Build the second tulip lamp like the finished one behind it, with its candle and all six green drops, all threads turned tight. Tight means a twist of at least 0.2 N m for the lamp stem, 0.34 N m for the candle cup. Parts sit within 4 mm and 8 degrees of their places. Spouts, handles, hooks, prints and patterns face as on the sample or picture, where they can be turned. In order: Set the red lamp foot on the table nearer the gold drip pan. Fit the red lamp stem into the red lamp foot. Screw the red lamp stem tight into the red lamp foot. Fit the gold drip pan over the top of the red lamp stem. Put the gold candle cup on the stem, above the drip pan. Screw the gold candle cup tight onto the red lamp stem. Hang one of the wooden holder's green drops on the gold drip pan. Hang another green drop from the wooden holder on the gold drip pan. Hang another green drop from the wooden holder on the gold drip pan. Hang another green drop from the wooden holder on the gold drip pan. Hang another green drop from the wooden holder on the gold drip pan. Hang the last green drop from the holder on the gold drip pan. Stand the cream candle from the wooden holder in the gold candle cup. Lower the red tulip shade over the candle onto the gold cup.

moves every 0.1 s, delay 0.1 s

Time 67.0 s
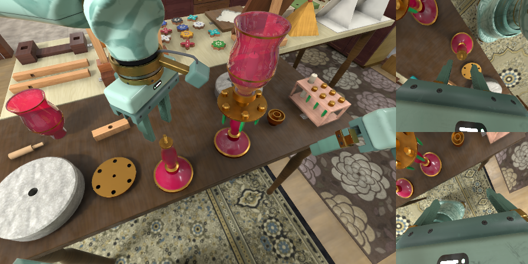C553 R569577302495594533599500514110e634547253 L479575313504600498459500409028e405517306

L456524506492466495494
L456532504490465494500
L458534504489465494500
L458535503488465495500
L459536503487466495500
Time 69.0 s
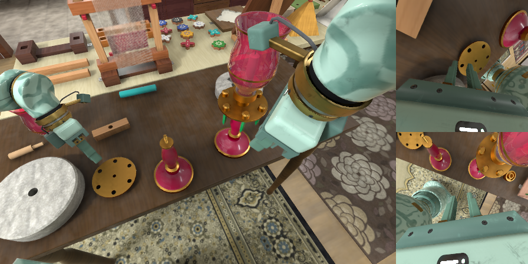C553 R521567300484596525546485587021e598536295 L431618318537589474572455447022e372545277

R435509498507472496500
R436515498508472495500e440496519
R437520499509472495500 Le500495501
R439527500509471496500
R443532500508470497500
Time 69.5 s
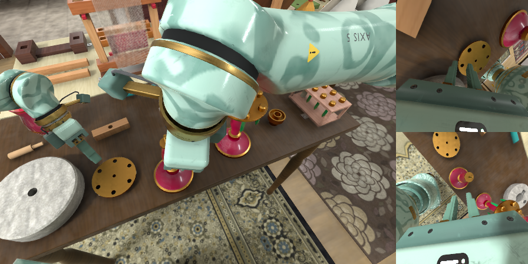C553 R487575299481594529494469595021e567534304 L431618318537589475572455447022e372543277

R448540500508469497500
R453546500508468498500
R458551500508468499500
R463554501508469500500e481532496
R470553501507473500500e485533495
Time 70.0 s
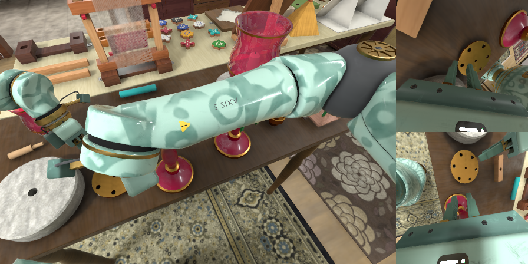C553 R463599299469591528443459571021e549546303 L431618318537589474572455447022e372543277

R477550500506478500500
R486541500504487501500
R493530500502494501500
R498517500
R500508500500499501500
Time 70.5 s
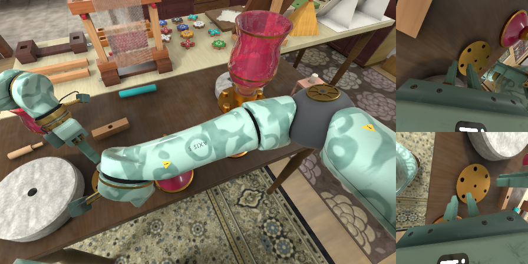C553 R456617299464590526429455554021e545556301 L431618318537589474572455447022e372543277

hold
hold
hold
R499508501 L501508499
R499514503501500500500 L502516498
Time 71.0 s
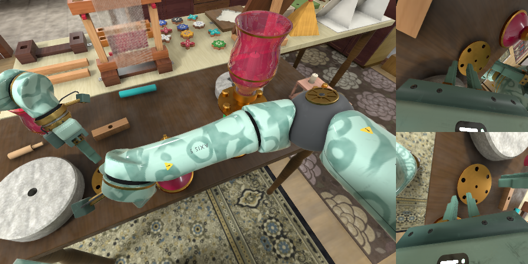C553 R456618299463589526429455554021e546557300 L431618318537589475572455447022e372543277

R498517503 L503519498
R497516503 L503516498
R496511503 L505510496
R495505504 L506505495
R493502505 L506502495
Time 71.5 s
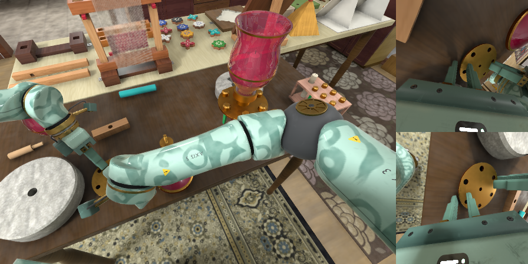C553 R454625301463589527429455554022e544561299 L433625317537589474572455447022e374546279

R493502505 L505501496
R494502504 L504501497
L504502497
hold
hold
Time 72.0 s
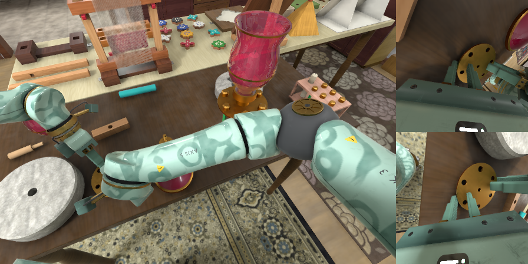C553 R453625302465590526428456554023e542561299 L434625316536590475573457447023e373546279

R495490503 L504490496
R495478503 L504478496
R497469502 L506469495
R499466500501499503500 L508467493498499498500
R504464496501498502500 L512466489498498498500
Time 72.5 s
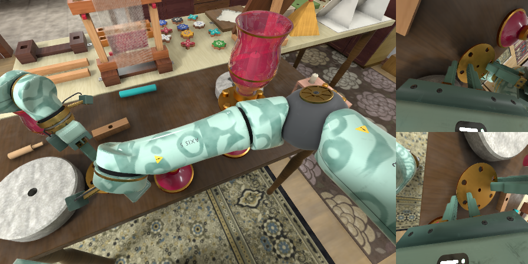C553 R454616302465590526428456554023e543556300 L434615316536590476573457447024e372544277

R509463493501496502500e514478506 L517465484498497498500
R514461492501494502500e520478506 L521463482499495498500
R517460494502493502500 L524461483499494498500
R517459499502493502500 L523460487498493498500
R515458505501492502500 L521459493498492498500
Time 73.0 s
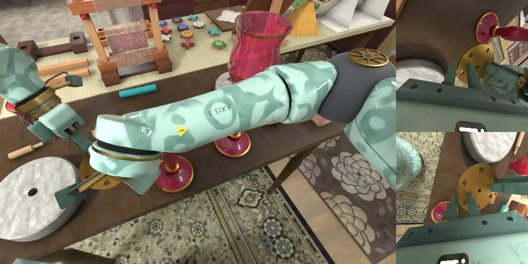C553 R462596297462590522424456547023e551544303 L442596310538590480577457453024e370540272

R514457511501491503500 L520459498498492498500
R514457513501491503500 L521459501498493497500
R517460515501491502500 L524462503498492497500
R521465515501492502500e530486497 L528467504498492498500e511485518
R528476515502493503500 L535478504499493498500e515485524
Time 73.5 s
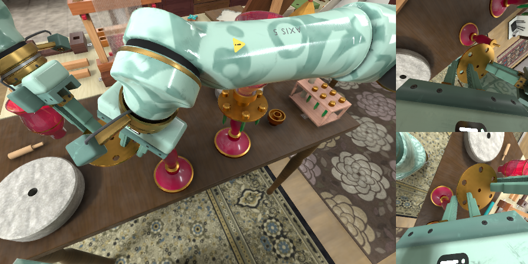C553 R473575302459590516417456536024e565532304 L451575312542590485583456466024e371535275

R534487513502493503500 L542488504499494498500
R536498512501494502500 L544499503499495498500
R534504510501496502500 L543506502499496498500
R525511506502497502500 L534512500
R514514504 L524515499500499497500
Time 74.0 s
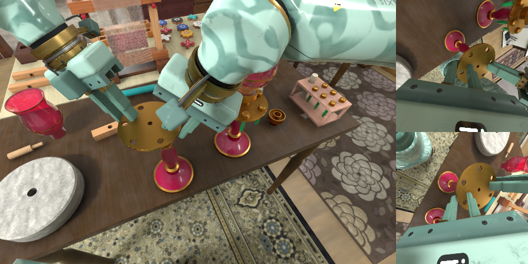C553 R492571308457590512415456528024e586532300 L470571315542590488586456475024e381530289

R504510502501499502500 L514510499500499497500
L507504498
R495501501501499502500
R495500501
hold
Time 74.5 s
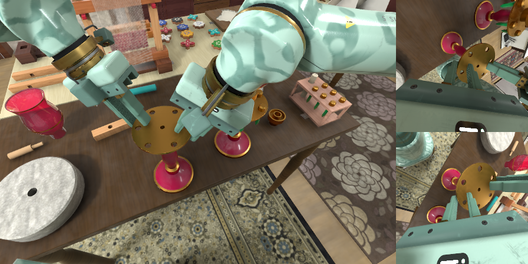C553 R496575309457590512414456526023e591534298 L473575315543589489586455476024e384531293

hold
R495500500
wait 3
R495504500 L506505498
R496507499 L506508497
R496507500 L506508497
R495505500 L505507497
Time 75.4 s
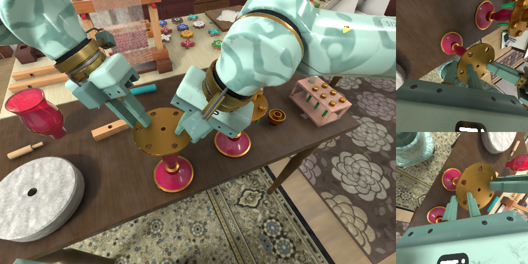C553 R496576308457590512414456526024e591535298 L473576315543589489586455476024e384531293

R495506500 L505507498
R495506500 L505507498
R495504501
hold
hold
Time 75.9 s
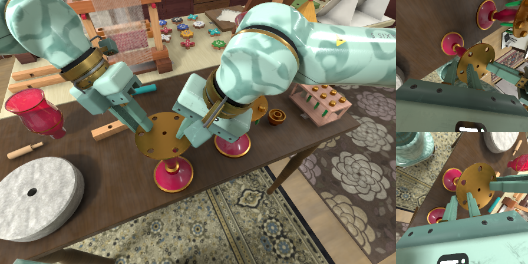C553 R496579308457590512414456526023e591537298 L473579315543589489586455476024e384533293

hold
R495504500 L505505498
R495508500 L505510498
R495510500 L505512498
R495509501 L505510498
R495507500 L505507497
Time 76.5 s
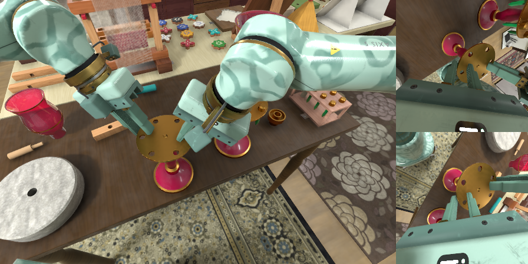C553 R496582308457590512414456526023e592539298 L473582315543589489586455476024e384534293

R494504500 L505505497
hold
hold
R498501500 L502501499
R502501498 L497501500
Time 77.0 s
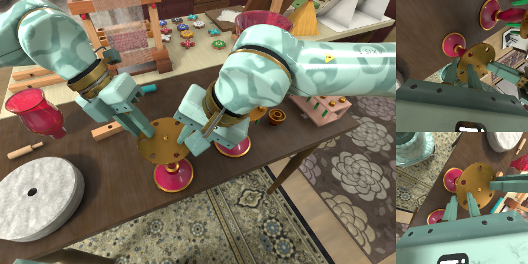C553 R496584308457590512414456526023e592540298 L473584315543589489586455476024e383535293

R510501495 L490501503
R518498493 L482499506
R522489493 L478489506
R521479493 L479479506
R516477494 L485477504e495487491
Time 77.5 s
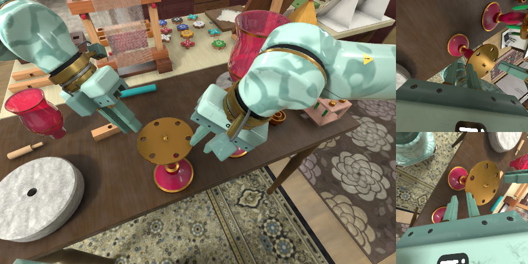C553 R503581306455589513415454526021e599539294 L466581317545589488585454476022e379535288

R509482497 L491482503
R504491499 L496491501
R501498499 L498498500
R500500500 L500500500
hold
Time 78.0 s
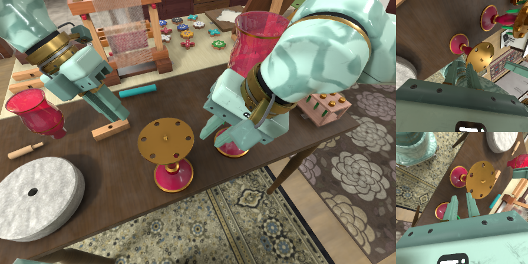C553 R507575305455589512415454526021e603535292 L462575319545589488585454476022e378532285

hold
hold
R500499499 L500499499
R500492498e500490497 L500492499e501500500
R500483498e500479494 L500483498501500500500e501496499
R500477498501500500500e499473492 L500477498e502492499
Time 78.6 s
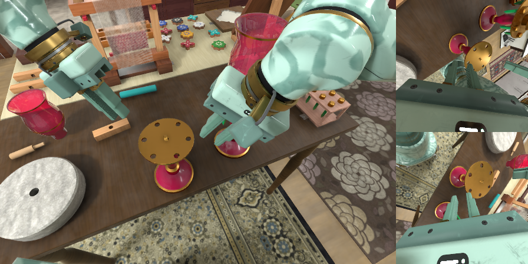C553 R507574305455589512415454525021e603536292 L462574319545589488585454476022e378534286

R500475499e499471492 L500475498e503488499
R500477500e499472492 L500477500e504486499
R500479500e499474492 L500479500e504484499
R500480500e499475493 L500480500e504483499
R500481500e499475493 L500481500e503484499
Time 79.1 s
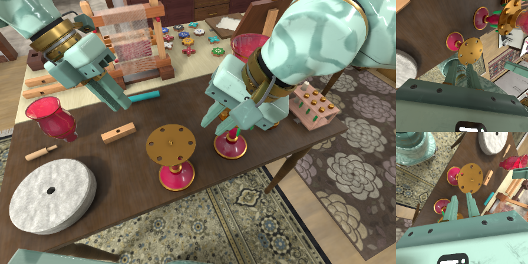C553 R508572311455589513415454525021e603534293 L463572324545589489585454475022e380540290

R500483500e499477494 L501483500e504486499
R500487500e499479494 L501487500e504487499
R500494500499500500500e500487496 L500494500499500500500e503494500
hold
hold
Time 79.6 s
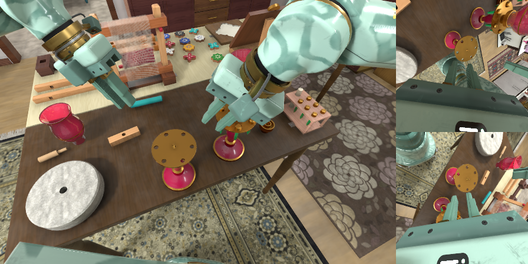C553 R508575315455589512415454526021e603533294 L463575328545589488585454476022e382544294

hold
L500500499
hold
B500494506
B500483518
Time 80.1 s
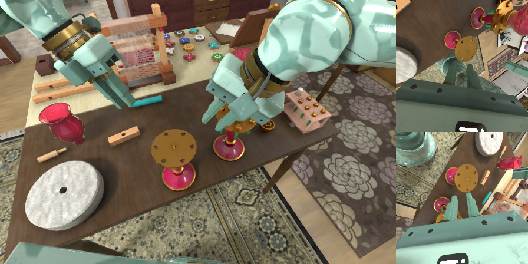C553 R508575314456589512415454526021e604533294 L463575328545589488585454476022e383544293

B500470532
B501459542
B501452550
B501449553
B501452550
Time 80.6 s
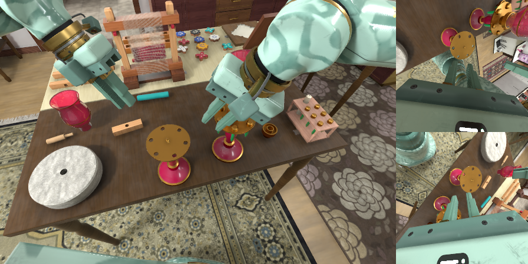C553 R508575314456589512415454526021e602533292 L463575328545589488585454476022e381544296

B501459543
L500501500 B501470532
B501483518
hold
hold
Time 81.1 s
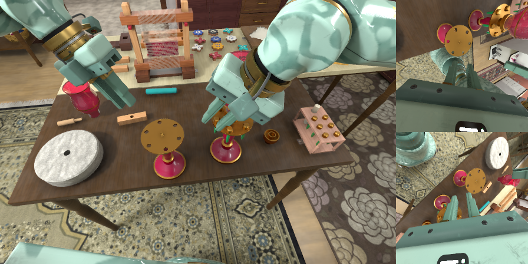C553 R508575314455589512415454526021e603533294 L463575328544589488585454476022e381544294

hold
hold
hold
hold
hold
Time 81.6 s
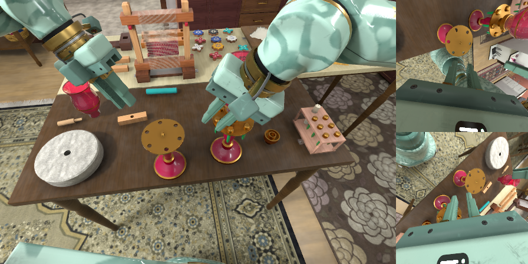C553 R508575314456589512415454526021e603533294 L463575328545589488585454476022e382544293

R512508497497505499511 L498509499503504495510
R525515494493511497528 L498518499507509489526
R537522493490516496500 L496525499511512484500
R543525494489519495514 L495529499514514481512
R547527497489521494500 L494532499516515480500
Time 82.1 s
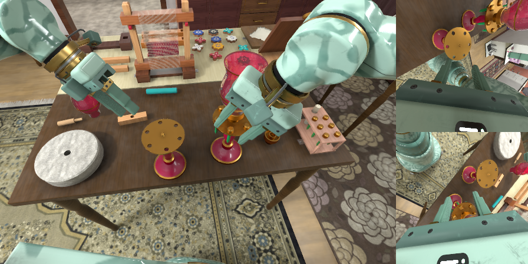C553 R520581312461592510420461545062e610535290 L462583328558581491572444459059e378548287

R548528501490522494509 L494532500518514480506
R548528505490522495500 L494532501519513480500
R548527509491522495505 L495531501520512480500
R547525515492521495500 L495531501521511481500
R545524519493520496500 L496531502522510481500
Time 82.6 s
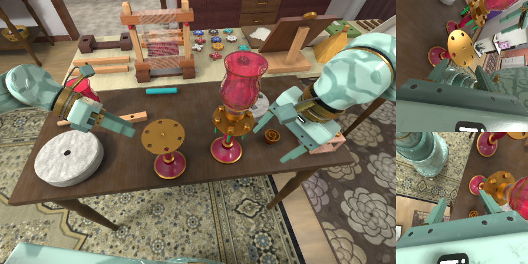C553 R545595315473596506442479579077e622540277 L459599328582557497536445425066e371555274

R542524523494520497500 L497531502523509482500
R541523527495520497500 L499531502524508482500
R538523530496520496500 L500531502525506483500
R535525533496521496500 L503532502525505484500
R529528536495523495500 L511533502525503485500
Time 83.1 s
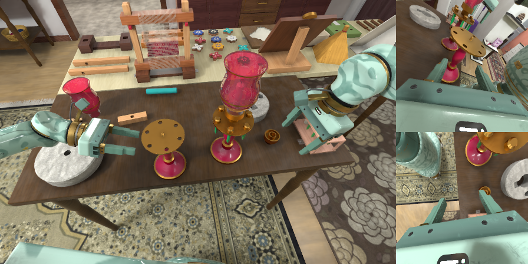C553 R567608329480598504475491596077e626544273 L458616330596528502510475404066e374568271

R522530538495525494500 L519531502523502486500
R508532539496526493500 L523523502515501491500e520527505
R496534538497527492500 L522513501e513513506
R488537535497525491500 L514506501502500500500
R485537530498521492500 L506503500
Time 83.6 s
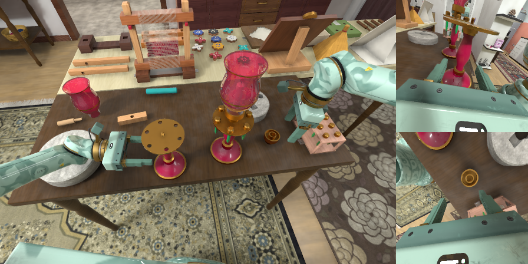C553 R573624349492600501521501598077e614551285 L468627330599511505505500400066e385585272

R488534519500514495500
R493527510501507497500
R497516504
hold
R498502500
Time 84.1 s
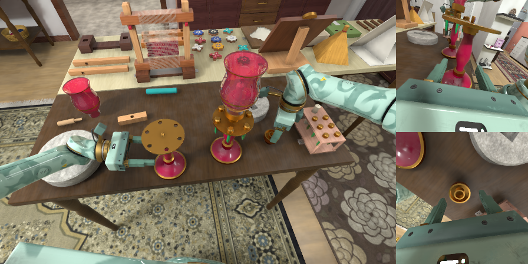C553 R570638356499600500538500592077e598560294 L469628331599511505505501400066e386586273

R499501500
hold
hold
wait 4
R498509499500501500500 L508500500
R496517498 L516500500
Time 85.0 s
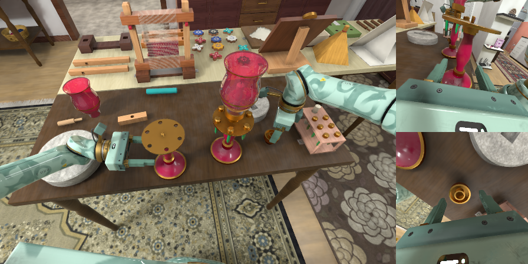C553 R569638356499600500538500592077e599560294 L469628331599511505505501400066e386586273

R497521498 L520500500
R499518499 L520501500
R500512500 L519501500
L517500500
L510500500
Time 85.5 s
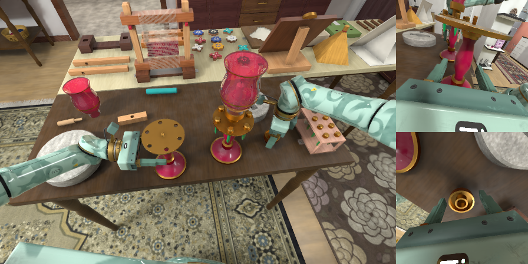C553 R568646356499600500539500592077e595565294 L478627331599511505505501400066e389589274

hold
hold
R500501500500500500460
R500501500500500500460 L500501500
R500501500500500500460
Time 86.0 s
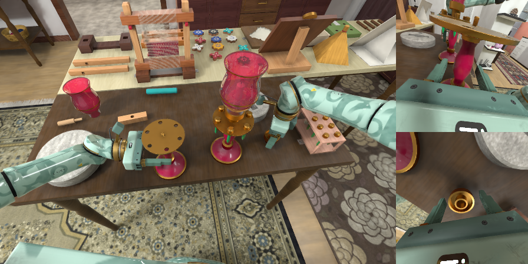C553 R568646356499600500539500592066e595565294 L481627331599511505505501400066e391589275

R500501499500500500490
R500501499500500500490 L500501500500500500460
R500501500500500500490 L500501500500500500460
L500501500500500500460
R500501500 L500501500500500500490
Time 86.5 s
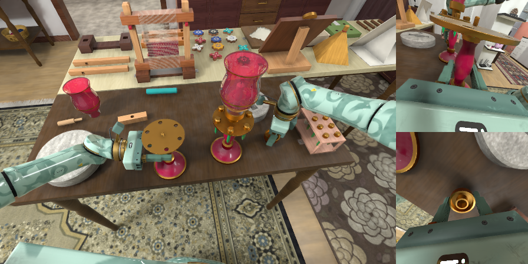C553 R568646356499600500539500592053e595565294 L481627331599511505505501400038e391590275

L500501500500500500490
L500501500500500500490
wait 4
R500487500
R500471500
R500456500
R501449498500499501500
